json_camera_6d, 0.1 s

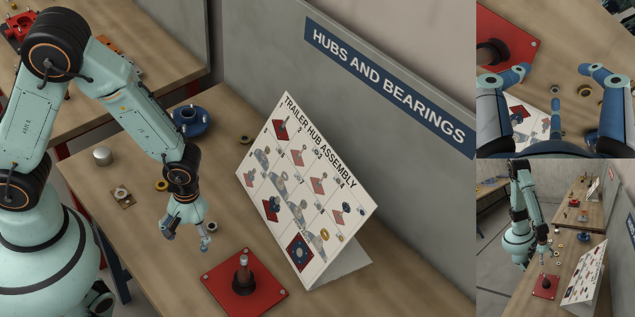R -113 181 1349, 1 68 74, -61 -58 54, 82, tips 0 -51 147, 42 24 146, -41 24 146. Base. Camera 1242, -1 -67 -75
{"arm": {"position": [-0.113, 0.181, 1.349], "rotation": [-0.795, 0.454, -0.402, -0.606, -0.580, 0.544], "gripper": 0.082, "thumb": [0.000, -0.051, 0.147], "index": [0.042, 0.024, 0.146], "middle": [-0.041, 0.024, 0.146]}, "base": [0.000, 0.000, 0.000]}

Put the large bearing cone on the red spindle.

{"arm": {"position": [-0.131, 0.158, 1.392], "rotation": [-0.795, 0.457, -0.398, -0.606, -0.587, 0.537], "gripper": 0.065, "thumb": [0.000, -0.046, 0.146], "index": [0.035, 0.020, 0.145], "middle": [-0.035, 0.021, 0.145]}, "base": [0.000, 0.000, 0.000]}
